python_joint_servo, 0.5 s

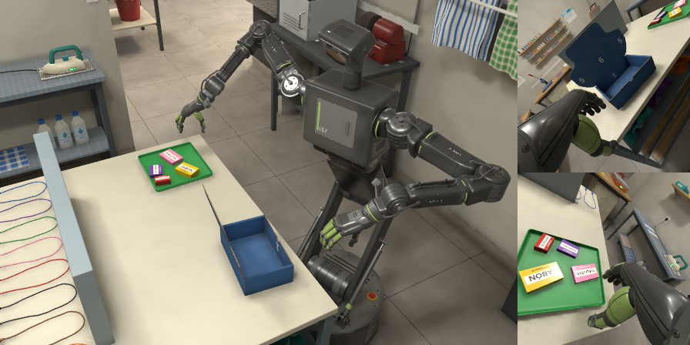R joints 48 123 -74 123 57 -45 78, 260 -583 131, -1 0 -100, 63 -77 -1, 79, tips 15 2 125, 21 95 126, 4 95 125, -12 95 122, -27 95 107. L joints 63 82 -65 121 93 -44 -9, 425 256 160, 12 -13 -99, -70 69 -17, 66, tips 15 -6 124, 21 -88 126, 4 -87 125, -13 -88 122, -27 -89 109. Torso joints 457. Base. Camera 1345 770 1180, -60 -54 -60, -67 74 0
right.servo_j([0.831, 2.154, -1.290, 2.146, 0.989, -0.780, 1.353])
right.gripper.move(0.079)
right.move_thumb(0.015, 0.002, 0.125)
right.move_index(0.021, 0.095, 0.126)
right.move_middle(0.004, 0.095, 0.125)
right.move_ring(-0.012, 0.095, 0.122)
right.move_little(-0.027, 0.095, 0.107)
left.servo_j([1.105, 1.433, -1.142, 2.119, 1.625, -0.764, -0.161])
left.gripper.move(0.066)
left.move_thumb(0.015, -0.006, 0.124)
left.move_index(0.021, -0.088, 0.126)
left.move_middle(0.004, -0.087, 0.125)
left.move_ring(-0.013, -0.088, 0.122)
left.move_little(-0.027, -0.089, 0.109)
torso.move(0.457)
base.move(0.000, 0.000, 0.000)

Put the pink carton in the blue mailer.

right.servo_j([0.703, 2.072, -1.251, 1.921, 1.283, -0.462, 0.780])
right.gripper.move(0.073)
right.move_thumb(0.015, 0.004, 0.125)
right.move_index(0.021, 0.092, 0.126)
right.move_middle(0.004, 0.091, 0.125)
right.move_ring(-0.012, 0.092, 0.122)
right.move_little(-0.027, 0.094, 0.108)
